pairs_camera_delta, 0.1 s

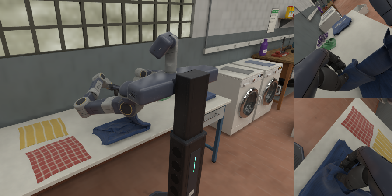R -90 63 1377, 14 86 49, -77 41 -49, 4, tips 16 40 123, 21 60 126, 4 59 125, -13 54 122, -28 54 110. L -198 7 1505, 14 86 49, -77 41 -49, 0, tips 16 -44 122, 21 -60 126, 4 -58 125, -13 -54 122, -28 -55 109. Base. Camera 1611, 0 -92 -40

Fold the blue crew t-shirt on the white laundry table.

R: position x=+3 y=-1 z=+2 rotation rx=-0.1 ry=+0.0 rz=+0.1 grip=-4 thumb thumb_x=+3 thumb_y=+31 thumb_z=-16 index index_x=-1 index_y=-21 index_z=-9 middle middle_x=+1 middle_y=-10 middle_z=-5 ring ring_x=+1 ring_y=-1 ring_z=+0 little little_x=+0 little_y=+0 little_z=+0 | L: position x=+4 y=-1 z=+2 rotation rx=-0.2 ry=-0.1 rz=+0.2 grip=-1 thumb thumb_x=+3 thumb_y=-27 thumb_z=-14 index index_x=-1 index_y=+20 index_z=-8 middle middle_x=+1 middle_y=+9 middle_z=-5 ring ring_x=+0 ring_y=+0 ring_z=+0 little little_x=+0 little_y=+0 little_z=+0 | base forward=+0 left=+2 turn_left=+0.0
